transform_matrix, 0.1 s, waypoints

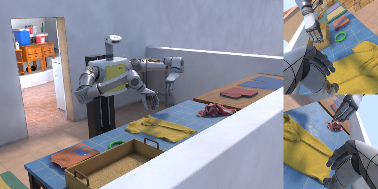R 683 -194 222, 18 -1 -98, 9 100 0, 28, tips 15 29 134, 25 73 135, 7 73 135, -11 73 131. L 617 82 252, 0 0 -100, -25 97 0, 28, tips 15 -28 134, 25 -72 135, 7 -73 135, -11 -74 132. Base. Camera 1850 -1432 810, -68 68 -28, 71 70 -3
right matrix: -0.979 0.089 0.181 0.683 0.088 0.996 -0.014 -0.194 -0.182 0.003 -0.983 0.222; gripper: 0.028; thumb: 0.015 0.029 0.134; index: 0.025 0.073 0.135; middle: 0.007 0.073 0.135; ring: -0.011 0.073 0.131
left matrix: -0.969 -0.246 0.000 0.617 -0.246 0.969 0.004 0.082 0.000 0.004 -1.000 0.252; gripper: 0.028; thumb: 0.015 -0.028 0.134; index: 0.025 -0.072 0.135; middle: 0.007 -0.073 0.135; ring: -0.011 -0.074 0.132
base: 0.000 0.000 0.000

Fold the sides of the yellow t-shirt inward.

right matrix: -0.981 0.091 0.172 0.693 0.091 0.996 -0.009 -0.189 -0.173 0.007 -0.985 0.213; gripper: 0.036; thumb: 0.014 0.024 0.134; index: 0.025 0.077 0.135; middle: 0.007 0.077 0.135; ring: -0.011 0.077 0.131
left matrix: -0.967 -0.255 -0.001 0.602 -0.255 0.967 0.003 0.065 0.000 0.004 -1.000 0.243; gripper: 0.036; thumb: 0.014 -0.024 0.134; index: 0.025 -0.078 0.135; middle: 0.007 -0.078 0.135; ring: -0.011 -0.078 0.132
base: 0.000 0.001 0.000
